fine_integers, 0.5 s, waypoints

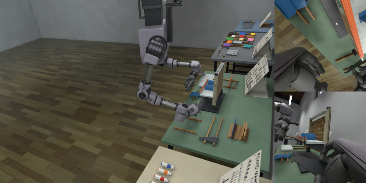R 274 -15 75, 7 74 -67, 76 40 52, 19, tips 15 22 109, 23 69 110, 5 44 68, -12 41 60, -27 38 54. L 230 189 163, -27 -96 1, 25 -6 97, 20, tips 15 -29 124, 22 -64 126, 5 -64 126, -11 -40 66, -27 -38 60. Base. Camera 297 -1497 1095, -27 83 -49, 96 25 -10
27360,-1508,7540,-11376,-23850,-11012,1890,1528,2231,10874,2286,6880,11034,500,4363,6753,-1156,4150,6017,-2728,3824,5416,23010,18880,16329,15755,-78,-4149,1995,1483,-2923,12439,2197,-6410,12559,500,-6427,12554,-1130,-4004,6625,-2707,-3776,5988,0,0,0

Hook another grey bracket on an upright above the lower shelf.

27376,-1524,7559,-11377,-23851,-11010,448,1620,2704,10758,2293,6433,10879,500,4362,6762,-1146,4149,6025,-2705,3831,5408,21461,14616,15738,12008,4935,-5573,1956,1463,-2936,12455,2189,-6346,12530,500,-6444,12561,-1131,-4004,6635,-2710,-3782,5988,1,-8,-1
